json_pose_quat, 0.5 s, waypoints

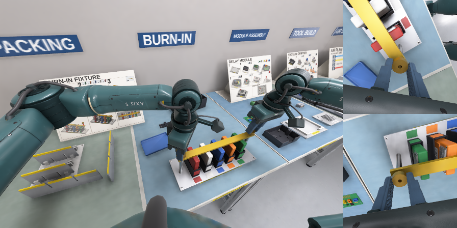R 420 -361 142, 12 4 -99, -25 97 1, 25. L 344 -66 141, -1 -1 -100, -87 50 1, 27. Base. Camera 115 -8 484, 78 -8 -62, -10 -100 0
{"right": {"position": [0.420, -0.361, 0.142], "rotation": [0.061, -0.126, 0.990, 0.011], "gripper": 0.025}, "left": {"position": [0.344, -0.066, 0.141], "rotation": [0.007, 0.501, -0.866, 0.001], "gripper": 0.027}, "base": [0.000, 0.000, 0.000]}

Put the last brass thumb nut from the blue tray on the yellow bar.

{"right": {"position": [0.421, -0.361, 0.141], "rotation": [0.061, -0.126, 0.990, 0.010], "gripper": 0.040}, "left": {"position": [0.345, -0.066, 0.139], "rotation": [0.007, 0.501, -0.865, 0.001], "gripper": 0.012}}
